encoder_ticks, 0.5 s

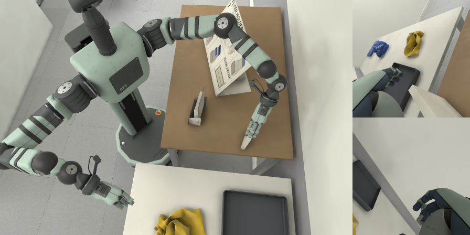R joints 110 87 96 125 52 9 -81, 500 -311 310, 47 1 -88, 80 43 42, 28, tips 13 12 91, 13 68 91, 5 37 62, -8 34 55. L joints 115 37 43 61 30 -54 -112, 603 269 182, 2 1 -100, -31 95 1, 81, tips 13 31 88, 18 -110 89, 3 -110 91, -10 -111 88. Torso joints 780. Base. Camera 696 -194 1110, -34 24 -91, 69 72 -7
3295,3035,3144,3466,2639,2146,1130,28,13,12,91,13,68,91,5,37,62,-8,34,55,3358,2464,2539,2740,2393,1431,778,81,13,31,88,18,-110,89,3,-110,91,-10,-111,88,780,0,0,2048

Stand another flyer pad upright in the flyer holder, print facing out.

3295,3034,3143,3465,2639,2146,1130,28,13,12,91,13,68,91,5,37,62,-8,34,56,3350,2465,2541,2742,2387,1439,779,81,12,31,88,18,-110,90,3,-111,91,-10,-112,88,780,0,0,2048
